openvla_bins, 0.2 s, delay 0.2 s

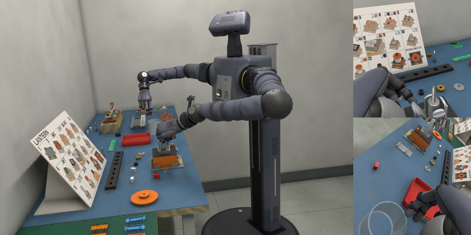R -160 -29 1829, 8 96 26, 9 25 -96, 30, tips 15 24 124, 23 69 125, 6 69 125, -10 40 66, -22 39 60. L -51 92 1317, -14 66 74, 99 8 11, 7, tips 16 -31 124, 16 -62 125, 7 -45 63, -10 -42 56, -22 -42 51. Base. Camera 555, -9 -96 -26

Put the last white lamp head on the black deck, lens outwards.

128 128 128 128 128 128 80 128 128 128 128 128 128 128 128 128 128 128 128 128 128 128 128 131 129 127 128 127 0 128 128 128 128 128 128 128 128 128 128 128 128 128 128 128 128 128 128
